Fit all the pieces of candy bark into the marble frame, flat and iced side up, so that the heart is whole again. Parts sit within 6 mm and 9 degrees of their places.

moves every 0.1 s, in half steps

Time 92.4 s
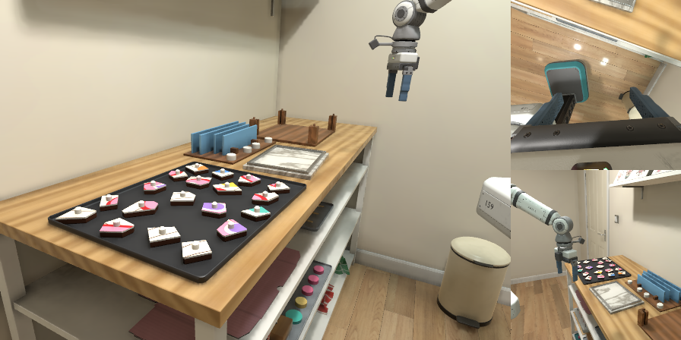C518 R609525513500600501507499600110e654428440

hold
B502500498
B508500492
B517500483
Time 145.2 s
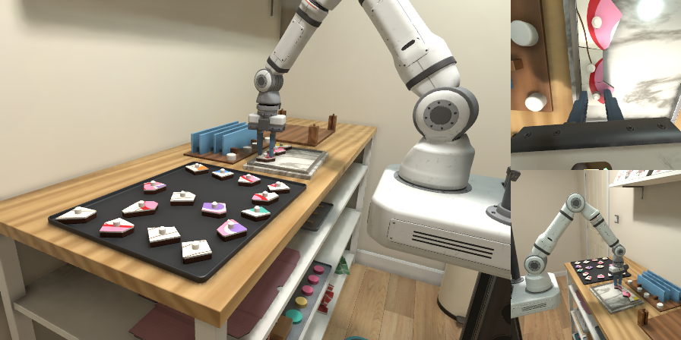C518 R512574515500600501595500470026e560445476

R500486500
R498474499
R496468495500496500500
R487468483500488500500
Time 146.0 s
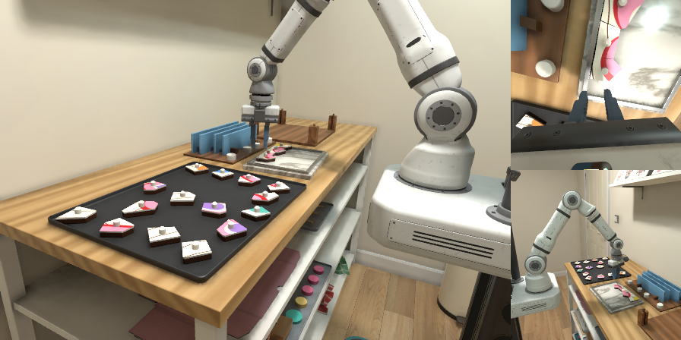C518 R505566505500600501600500495026e560442468

R437500410500432500500
R433500408500430500500
R432500407498428499500
R432500407497428500500
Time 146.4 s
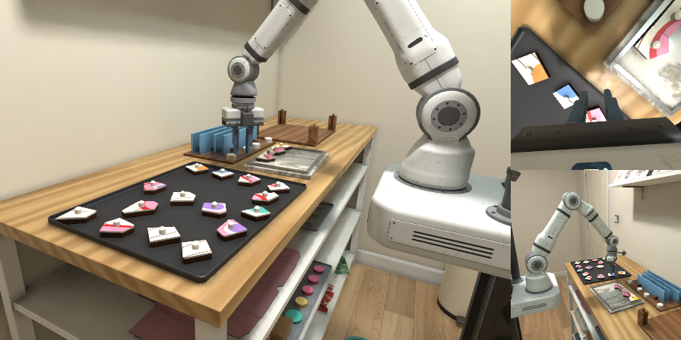C518 R492566486500600501590499543026e554443460

R433500408497430500500
R434500406499430502500
R434500406500430500500
R433500405500430500500
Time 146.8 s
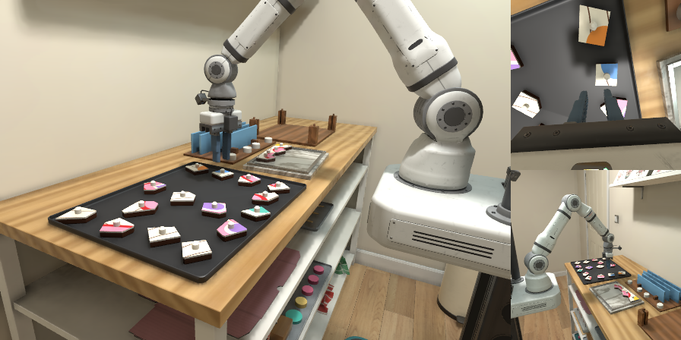C518 R480566469500600501564499577026e547446451

R432500407499430502500
R433500408499430502500
R433500408498430499500
R432500407498428499500
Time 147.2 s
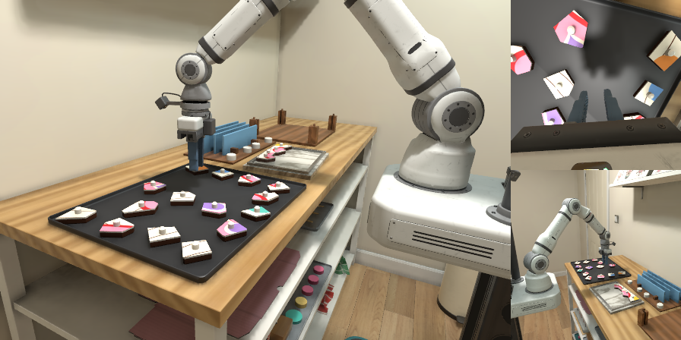C518 R465566448500600501514499599026e539452443

R432500407499428502500
R433500408499430502500
R435502409499432502500
R439506417499438502500
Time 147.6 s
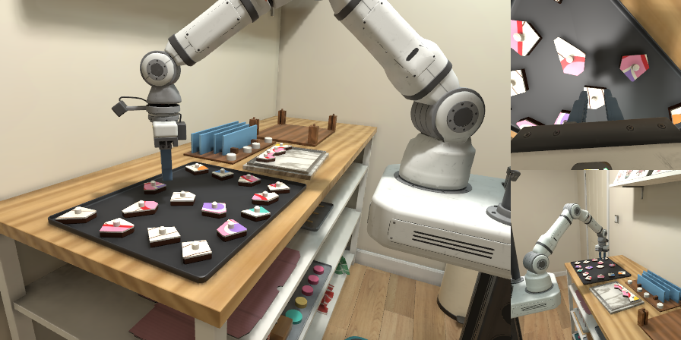C518 R451566429500600501465499594026e531460434

R448508428499446502500
R463510449500460500500
R477510466500474500500
R489508485499488502500
